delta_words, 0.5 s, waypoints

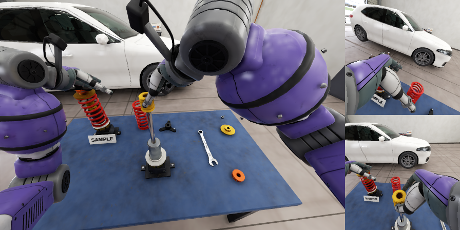R -65 168 272, -56 83 4, 8 1 100, 22, tips 15 20 124, 15 68 125, 7 45 63, -10 44 56. L -260 196 396, 50 70 50, 70 0 -71, 96, tips 15 12 123, 21 -106 124, 4 -106 125, -13 -107 122. Base. Camera 1266, 0 65 76, 100 0 0

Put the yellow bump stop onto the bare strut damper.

R down 72 close 15t501515497i502487496r500500500 L right 0t500500500r500500500 B500500500
